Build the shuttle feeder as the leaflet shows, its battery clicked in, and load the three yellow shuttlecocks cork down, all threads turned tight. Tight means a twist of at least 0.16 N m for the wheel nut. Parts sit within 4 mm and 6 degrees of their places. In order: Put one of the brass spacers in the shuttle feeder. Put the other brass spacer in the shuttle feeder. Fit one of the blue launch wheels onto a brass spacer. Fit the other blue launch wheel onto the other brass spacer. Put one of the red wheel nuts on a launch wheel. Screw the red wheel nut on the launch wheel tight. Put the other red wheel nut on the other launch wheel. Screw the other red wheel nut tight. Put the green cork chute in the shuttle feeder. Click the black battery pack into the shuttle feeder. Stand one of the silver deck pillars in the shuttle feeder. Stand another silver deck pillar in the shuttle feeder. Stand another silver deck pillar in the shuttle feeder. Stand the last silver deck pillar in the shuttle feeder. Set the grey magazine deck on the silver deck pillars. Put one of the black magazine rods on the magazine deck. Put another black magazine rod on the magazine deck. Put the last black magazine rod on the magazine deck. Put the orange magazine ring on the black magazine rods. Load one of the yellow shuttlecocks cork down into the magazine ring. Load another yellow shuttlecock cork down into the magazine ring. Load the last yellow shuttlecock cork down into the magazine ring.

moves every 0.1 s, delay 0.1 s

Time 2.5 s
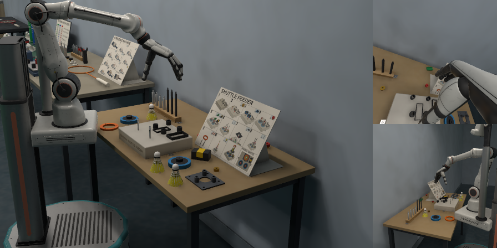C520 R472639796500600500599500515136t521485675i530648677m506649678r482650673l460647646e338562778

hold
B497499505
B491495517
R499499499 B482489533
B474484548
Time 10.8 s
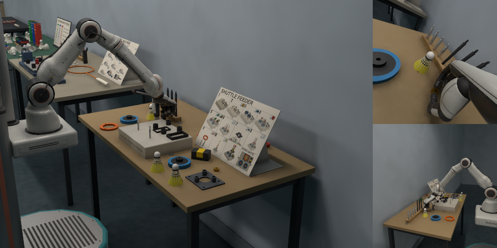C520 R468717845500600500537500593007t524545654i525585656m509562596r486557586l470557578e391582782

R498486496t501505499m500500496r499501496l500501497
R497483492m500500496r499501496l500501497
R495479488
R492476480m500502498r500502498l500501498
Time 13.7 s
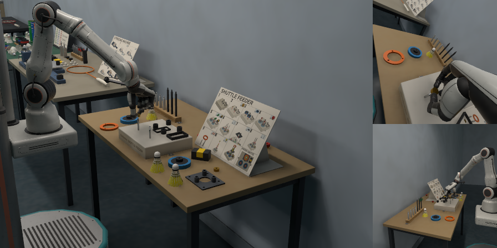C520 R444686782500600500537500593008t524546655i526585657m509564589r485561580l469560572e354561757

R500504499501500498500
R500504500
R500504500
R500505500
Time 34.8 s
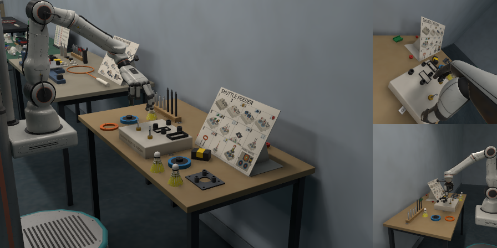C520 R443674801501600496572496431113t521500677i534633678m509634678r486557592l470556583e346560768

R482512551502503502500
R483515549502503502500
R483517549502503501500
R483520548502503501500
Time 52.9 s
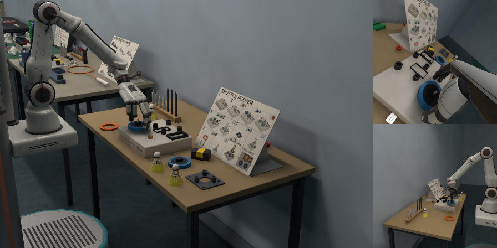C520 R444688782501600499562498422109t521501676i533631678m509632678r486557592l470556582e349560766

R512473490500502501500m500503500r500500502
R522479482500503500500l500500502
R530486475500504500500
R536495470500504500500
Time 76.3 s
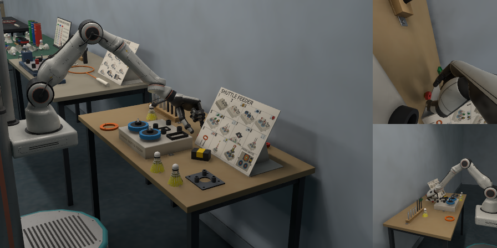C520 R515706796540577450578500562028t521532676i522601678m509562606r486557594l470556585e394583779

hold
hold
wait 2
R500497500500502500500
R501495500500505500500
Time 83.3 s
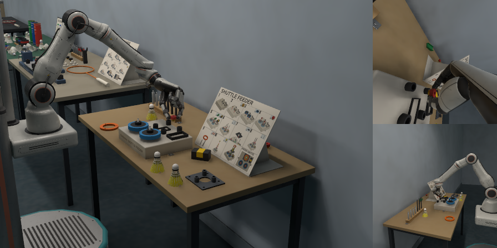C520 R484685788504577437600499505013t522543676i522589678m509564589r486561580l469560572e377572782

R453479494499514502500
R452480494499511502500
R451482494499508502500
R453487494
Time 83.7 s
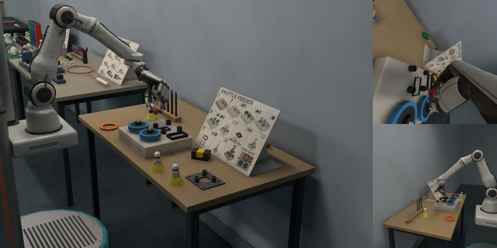C520 R463677785493577437599499487013t522543676i522589678m509564589r486561580l469560572e365566778

R456494494
R465503495
R477511497
R488513498
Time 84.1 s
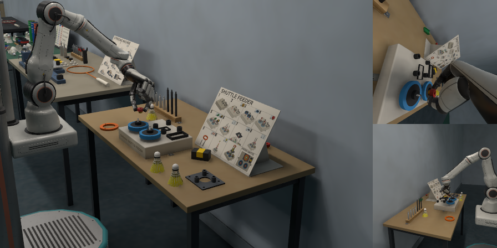C520 R445676783491577437599499486012t521543676i522589678m509564589r486561580l469560572e353561773

R495510499499501501500
R499505499
hold
hold
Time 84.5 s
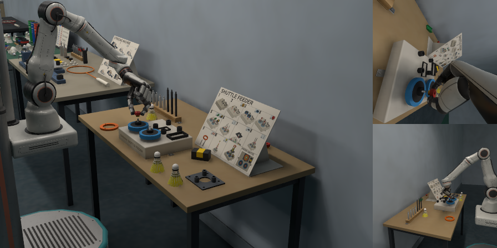C520 R444679783490576436599500485012t521543676i522589678m509564589r486561580l469560572e355562774

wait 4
R499501499
R499502499501500500500
R500503500
R500504500
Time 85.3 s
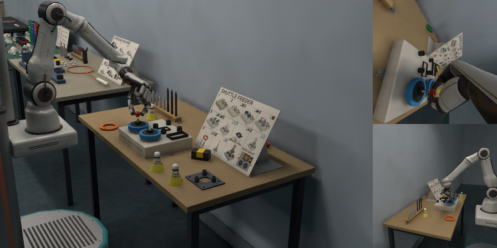C520 R444680783490576436599500485012t521543676i522589678m509564589r486561580l469560572e355562774

R500504500
R500504499501500500500
R500504499
R499504499
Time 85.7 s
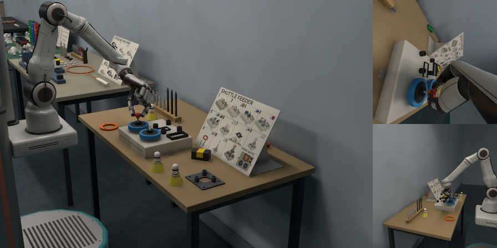C520 R444682783490577437599501485012t521543676i522589678m509564589r486561580l469560572e356562775

R499503500
R500503500
R500501499
hold
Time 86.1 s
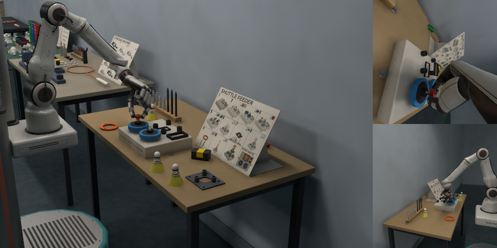C520 R444684783490577437599501485012t521543676i522589678m509564589r486561580l469560572e356563775

hold
hold
R499501499
R499502499
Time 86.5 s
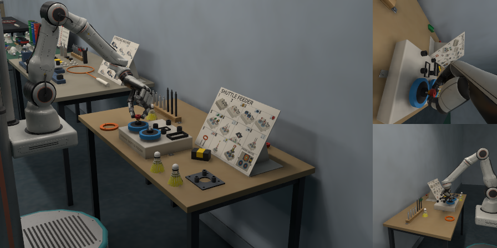C520 R444684783490577437599500485012t521543676i522589678m509564589r486561580l469560572e356563775

R500503500
R500503500
R500502499
R500502499
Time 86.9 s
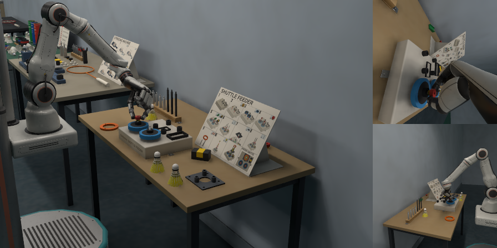C520 R444685783490577437599501485013t522542676i522589678m509564589r486561580l469560572e357563776

Rt499506499i501493498
hold
hold
R499500498t500503499i500497499
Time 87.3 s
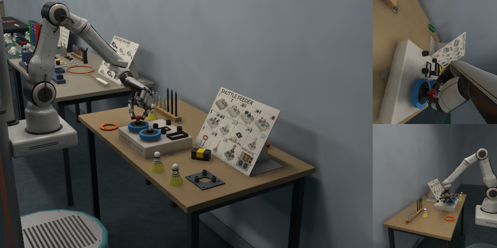C520 R444685783490577437599500485013t521542676i522588678m509564589r486561580l469560572e357563776

Rt500501500i500501500
Rt500499500i500501500
Rt500498500i500502500
R500499499t500498500i500502500
Rt500497500i499503500
Rt500497500i499505500m500499502r500499502l500499502
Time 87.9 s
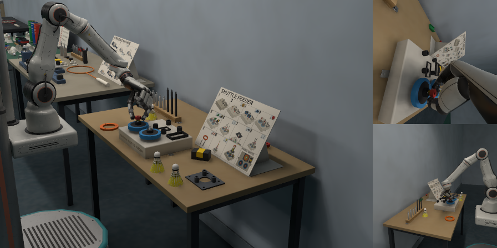C520 R444685783490577437599501485017t521539676i522592678m509564589r486561580l469560572e357563776

R499499500i500504500m500500503r500500505l500500504
R500494503m500498510r500498505l500498505
R500489505m500499506r500497509l501497508
R501487507m500499510
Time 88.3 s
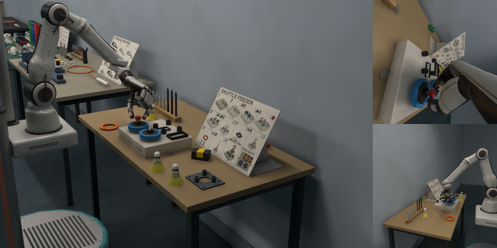C520 R444684784490577437599500485020t521537676i522596678m509562596r486559585l468558577e357563776

R501488506m499500507r500499507l501499503
R500492503m499500507r500500503l501500502
Rr500500503l501500502
hold
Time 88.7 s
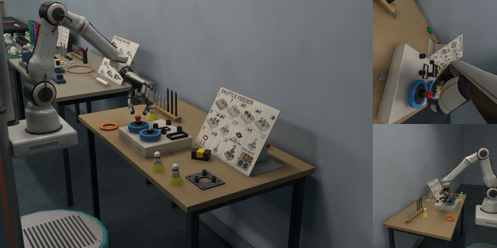C520 R444680786490577437599500485021t521537676i522596678m509561605r486557593l470556583e355562775

Rl500499502
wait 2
Rt500498501i500502501m500501502
Rt500487503i500515503m499502516
Rt500470503i505533503m498513545
Rt501459500i506536500m498553565
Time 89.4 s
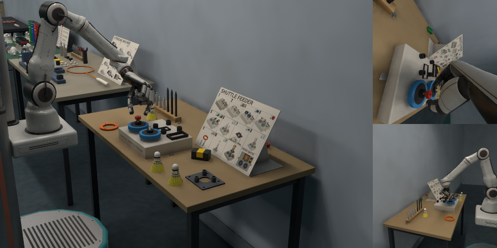C520 R444680786490577437599501485044t521523679i523614682m508563626r486557594l469555585e355562775

Rt501466497i507531496m499582552
Rt501476495i508521495m502571524
Ri506512497m503533503
Rm502511500
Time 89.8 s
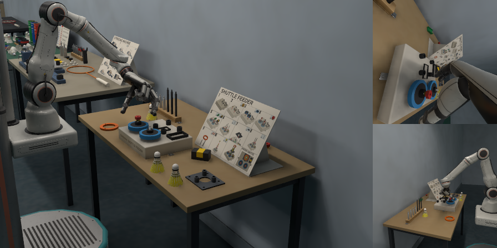C520 R444680786490577437599501485136t522486675i533648677m508645678r486557594l469555585e355562775

hold
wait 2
R500498499502500500500t500512502i500492501m500495500
R500496499504500499500t500517502i500486501m500490500
R499493497509500498500t499517501i500486501m500489500
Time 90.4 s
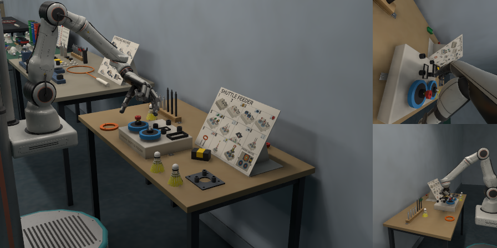C520 R445679786490578439599501485132t522491676i534643678m509646678r486557594l469555585e354562774

R499492496513501498500t499512500i500488500m500489500
R499491494516501497500t500511500i500488500m500489500
R499492494517500497500t500514500i500489500m500488500
R498493493518500497500t500513500i500489500m500488500
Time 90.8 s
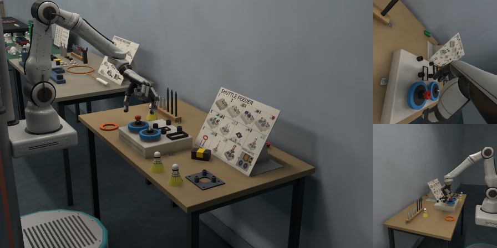C520 R445677785492589455599500484098t521509677i534626678m509631678r486557594l469555585e344559764

R498494492518501497500t500510500i500488500m500488500
R498494491518501496500t500509500i500489500m500488500
R498495492518501496500t500508500i500488500m500488500
R497498492516501497500t500508500i500488500m500488500
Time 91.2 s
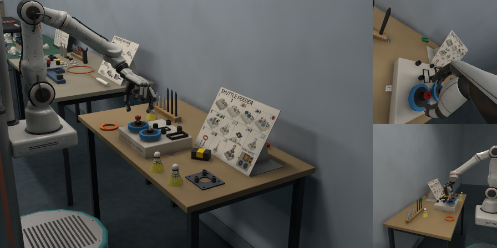C520 R444675784496597477599501484073t521521677i534613678m509617678r486557594l469555585e334559758

R498500492514501497500t500509500i500489500m500487500
R499502494510501497500t500508500i500494500m500494500
R499502496506500498500t500503500m500494500
Rt500499500i500499500m500498500
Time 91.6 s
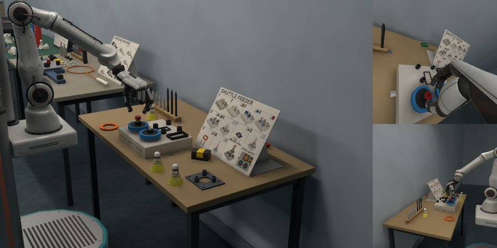C520 R444676782500600499599500483047t521533677i534599678m509602678r486557594l469555585e325559756

R500500498t500503499i500497499m500496499r500500498l501501498
Rt500502500i500500499m500499500r499500500l501500500
Ri500501500r499500500
R500500500r500500501
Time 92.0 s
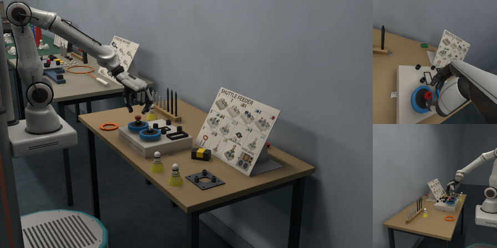C520 R444676782500600500599500483044t521534677i534599678m509599678r485557594l470555585e325560756

hold
hold
R500501500500503500500
R500504501500505500500
R499509501500506501500
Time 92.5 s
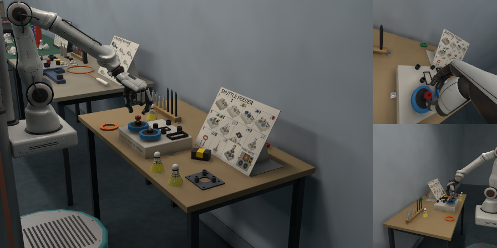C520 R444677782500600500598500479044t521534677i534599678m509599678r486557594l470555585e326559756

R499512500500506501500
R500514500500504500500
R500514500t500504500i500497500m500497500
R500511500t500509500i500492500m500491500
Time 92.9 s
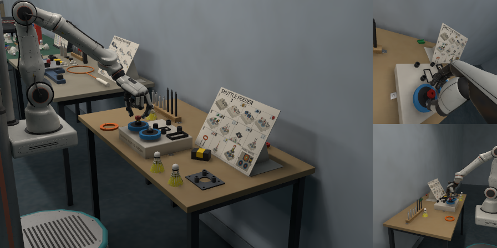C520 R444682782499600500596500474044t521534677i534599678m509599678r486557594l470555585e330559757

R499507500t500513500i500488500m500487500
Rt500512500i500488500m500487500
Rt500502499i500499499m500498499r500500499
Rt501507497i499499499m500497497r500500497l500501497
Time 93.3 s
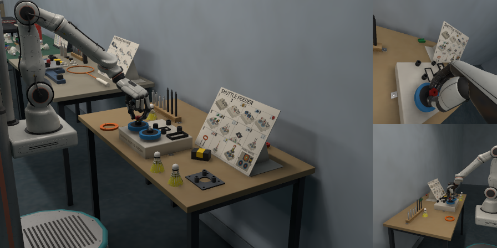C520 R444684782500600500596500474023t521544678i534587678m509589680r486557594l470555585e332559758

Rt501515495i499497498m500494496r500500496l501500496
Rt501517495i499494498m500492496r500500496l501501496
Rt501514496r500500496l501501496
Rt500511497i499496499m499493497r500500496l501501496
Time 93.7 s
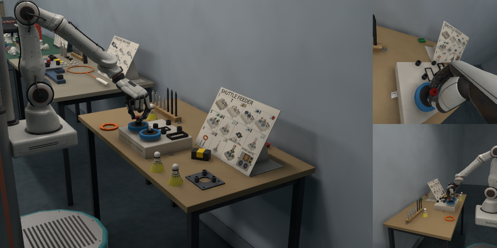C520 R443685782500600500596500474021t522546676i533587677m509589678r486557590l470556581e332559758

Rr500501496
Rr500501496l500501497
Rm500493498r500501496l500501497
R500499499500503500500
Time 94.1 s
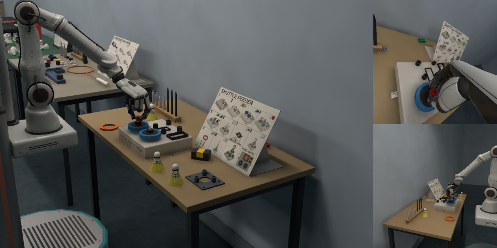C520 R443685782500600500596500474021t522546676i533587677m508589678r486558584l470558576e332559758

R500499499500509500500r499501497l500501497
R500499499500518500500
R500500500500527500500t500513496m500492497r499502498l500501498
R501500500500537500500t500515496i499495499r500502498l500501499
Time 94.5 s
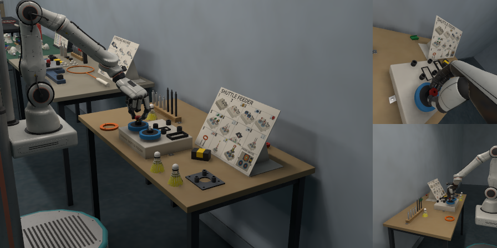C520 R443685782500600501587500450021t522546676i533587677m509589678r486559581l469559573e337559759

R501499499500545501500t501516495i499494498m500490496
R500499499499550501500r500502499
R500500499499554501500t501518495i499494498
R500500499500554502500
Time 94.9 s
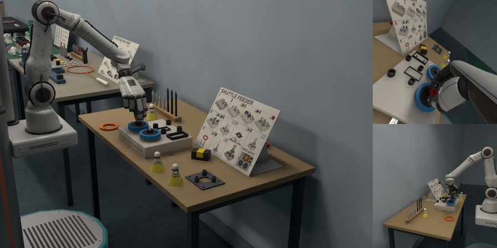C520 R444685782501600500540500408021t522545676i533587677m509589678r486561580l469560572e349560767

R499500499500554502500
R499500499500554502500
R498500499501554501500
R498500499501554501500
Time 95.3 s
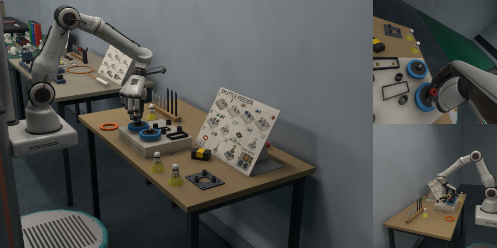C520 R444685782501600500450500413021t522546676i533587677m509589678r486561580l469560572e374569776

R498500500501554501500
R498500500501554501500
R498499500502554500500t499517495i499493498
R498499500502551500500
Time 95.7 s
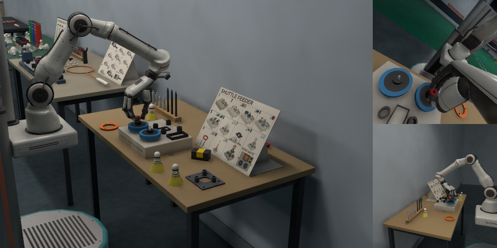C520 R444685782501600498403500477021t523546676i533587677m509589678r486561580l469560572e385575772

R498499501502543500500
R498499501502533500500
R498499501502522499500
R498499502502513499500t499510497i499497499m499495498
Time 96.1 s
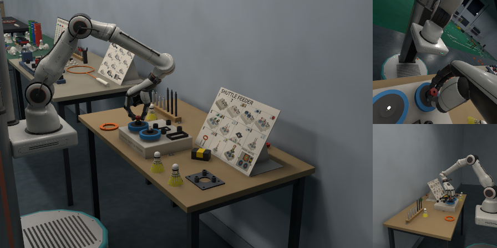C520 R444685781500600499404500529021t523546676i533587677m509588678r486561580l469560572e386574765

R498498502t500501500i500499500m500499500
R499498502502498499500t500499500i500501500m500501500
R499498502501491499500t500499500i500502500m500502500
R499499501500483500500t499499500i500502500m500503500
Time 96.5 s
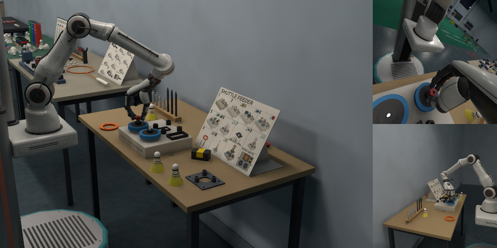C520 R444684782500600500404500529025t523542677i534588677m509589678r486561580l469560572e385574765

R499500500500473500500t499499500i500503500m500503500
R499501500500465500500t499493499i500508500m500507500r500499502l500499502
R499500500500459500500t499493499i500506500r500499505l501497507
R500500500500455500500t499495500i500504501r500498505l501498505
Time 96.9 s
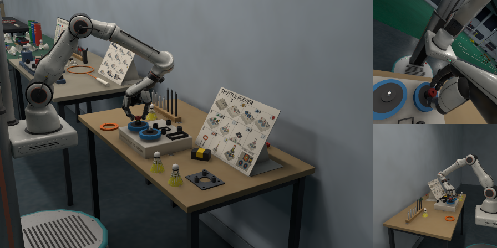C520 R443684782500600501402500481038t522537676i534595677m509596678r486560582l469558575e385575771

R500499500499454499500r500497509l501498508
R499499500499454499500i500501500r500498507l501499506
R499499500499453500500r499501505l501499505
R499499499499453500500t500503500i500498500m500499500r500500504l501499503
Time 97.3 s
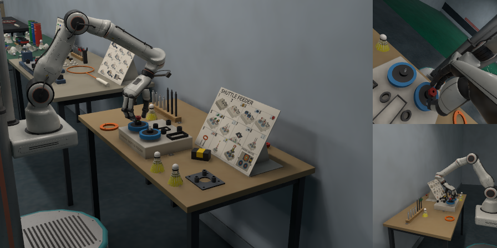C520 R444684782500600501429501429041t522535677i534596678m509597678r486558591l470556583e380572775

R500499499499454500500t500508499i500496500m500497499r500499501l501500500
R499499500499456499500t500502500i500501500m500499500r500499502l500500501
R499499500499460499500t500507498i500498499m500496499r500500499l500500499
R499499500499467500500t499500500i500499500m500499500r500500501l500500501
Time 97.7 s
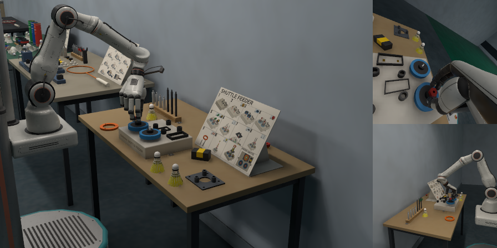C520 R444685782500600500494500400034t522540676i534595678m509595678r486557593l470555584e364565774

R499499500500476500500t499503500i500496500m500496500
R500500500500486499500t500506501i500493501m500492501
R500501499500494499500t500502500i500496500m500497500
Rt501504499m500499499r500500499l500500498
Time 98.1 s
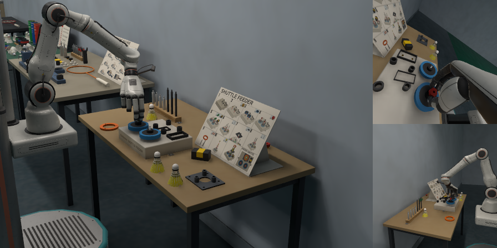C520 R444685782500600500518500402024t521544677i534589678m509589678r486557594l470555585e359563772

R500501500t501510496i499497498m500497497r500500496l501500496
Rt502515496i499496498m499495498
Rt501510498i499497499m499496499r500500496l501501496
Rt501511498i499496499m500495499r500500496l501501496
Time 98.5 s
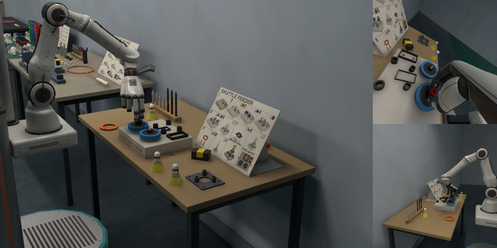C520 R444685782500600500518500402022t521546676i533589677m508590677r486557589l470556581e358563772

R500500499500502500500t501513497i499494499m500494498r500500496
R500500499500508500500t502515495i499493498m500493497r500501496l501501497
R500500499500516500500r500501496l500501497
R500500499500526500500t502516495i499492498m500492497r500501496l500501497
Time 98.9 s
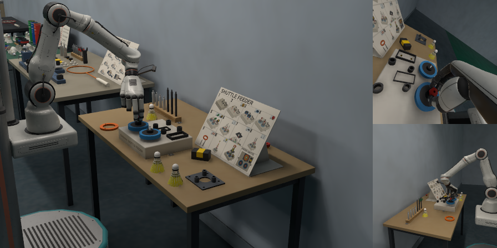C520 R444685782500600500506500400021t521546676i533588677m509589677r486558584l470557576e361564773

R500500499500535500500r499501496l500501497
R500500499500541501500m500492498
R499500499501544501500i499493498r499502498l500501498
R499500499501545500500
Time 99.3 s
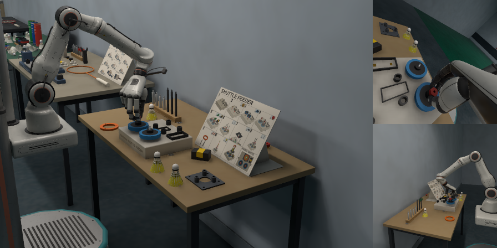C520 R444685782500600500449500414021t521546676i534588678m509589677r486559581l469559573e374569776

R499500499501545500500
R499500499501545501500r500502499
R499500499501545501500
R499500499501544500500
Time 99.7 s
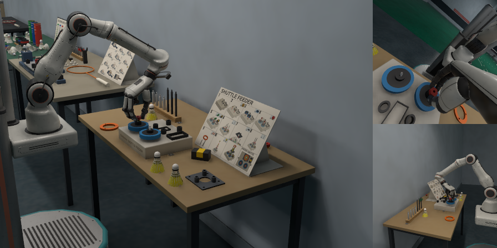C520 R444685782500600499406500465021t521546676i534588678m509589677r486561580l469559572e385575773

R498500500501543500500
R498500500501539500500
R498500500502532499500
R498500500502522499500
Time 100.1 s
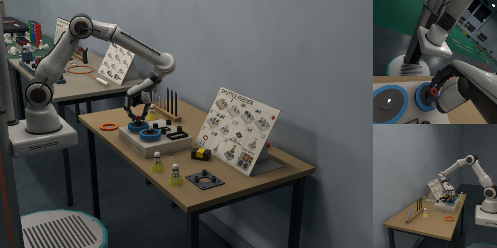C520 R444685782500600499402500522021t522546676i534588678m509588677r486561580l469559572e386575766

R498499500501513499500t500509498i499496499m500496499
Rt500501500i500499500m500499500
R499499501501498500500t500499500i500501500m500501500
R499499501501492500500t500499500i500502500m500502500
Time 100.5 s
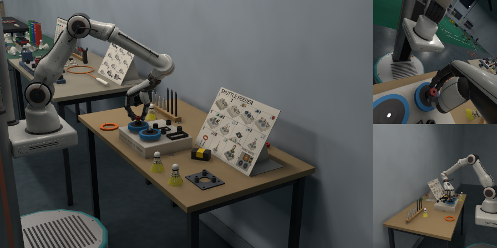C520 R444685782500600500405500532024t522544676i534588678m509589678r486561580l469559572e386574765

R499499501501484500500t500499500i500503500m500503500
R499499500500474500500t500498500i500503500m500503500
R499500500499465499500t500494500i500506500m500506500r500499502l501498503
R499500500499459499500t500494500r500499505l501497508
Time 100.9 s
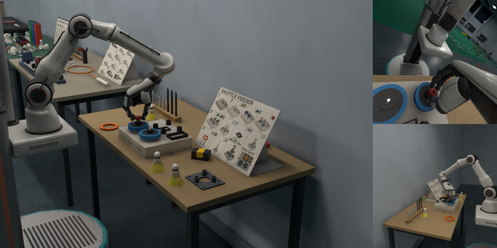C520 R444685782500600501400500496031t522541676i534593678m509593678r486561580l469558573e386575769

R500499500499456500500i500504500m500504500r500498505l500499506
R500499500499455500500r500497509l500499503
R499499500499454500500t500499500r500498507l500500502
R499498500499454500500r500501505l501500502
